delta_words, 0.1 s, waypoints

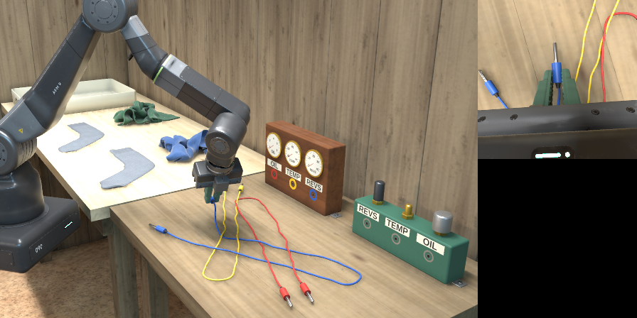R -67 541 1236, -17 87 47, 94 0 33, 12. Base. Camera 1474, 0 34 94, 100 0 0

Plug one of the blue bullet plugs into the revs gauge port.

R right 48 down 1 away 9 cw 14 close 12 B499500500
